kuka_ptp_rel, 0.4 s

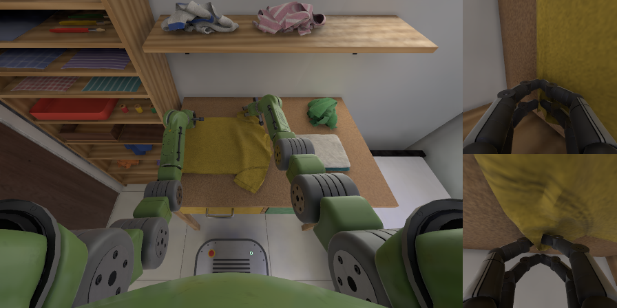R joints -3 53 0 31 34 -50 -108, 833 -101 826, 64 27 -71, -39 92 0, 0, tips 19 -9 144, 18 7 143, -18 5 143, -18 -5 143. L joints 3 19 22 58 21 -63 13, 761 218 830, 72 -2 -70, -70 0 -72, 0, tips 19 4 147, 18 -5 148, -18 -8 145, -18 7 145. Torso joints 667. Base. Head 0 57. Camera 105 0 1500, 54 0 -84, 0 -100 0

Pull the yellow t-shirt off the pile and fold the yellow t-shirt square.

R: PTP_REL {A1 0.32, A2 -2.04, A3 2.76, A4 2.36, A5 -1.27, A6 -3.02, A7 4.02}
R: GRIP(0.0)
L: PTP_REL {A1 0.27, A2 -0.21, A3 0.76, A4 0.48, A5 0.82, A6 -1.31, A7 -0.12}
